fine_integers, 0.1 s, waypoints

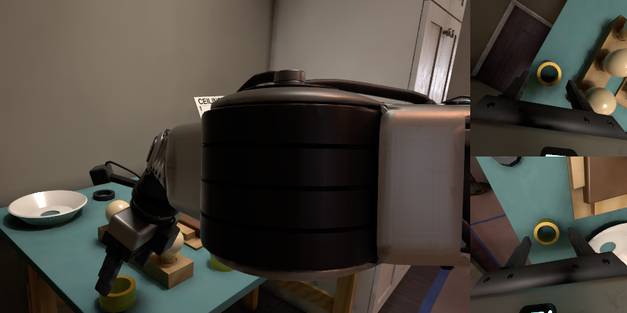R 542 -490 53, 0 0 -100, 100 -9 0, 73. L 606 281 60, 40 11 -91, 25 -97 -1, 74. Base. Camera 207 555 367, 58 -78 -25, -79 -61 6
54206,-48952,5304,-23203,-21132,-9,7304,60643,28104,5970,-29875,-3761,-6493,7385,0,0,0

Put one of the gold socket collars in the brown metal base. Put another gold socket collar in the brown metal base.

54218,-48909,5303,-23205,-21129,-16,7304,60712,28075,5188,-29902,-3706,-6412,7385,0,-1,0
